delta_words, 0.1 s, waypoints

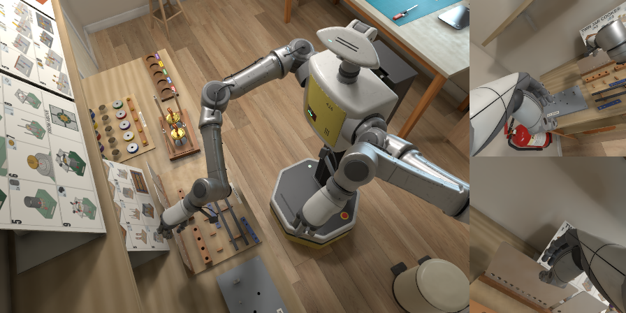R -301 1024 319, -26 96 -11, -87 -28 -40, 20, tips 16 33 134, 25 68 135, 7 69 135, -11 43 71. L 132 807 272, 0 100 0, 76 0 65, 35, tips 14 -25 134, 26 -77 136, 7 -77 135, -11 -43 71. Base. Camera 2061, -7 85 52, 100 8 0

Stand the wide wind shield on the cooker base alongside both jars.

R down 21 tipaway 0 close 1t500500500i500499500m500500500r500500499 L right 0 close 1t499500500i500501500r500500500 B500500500
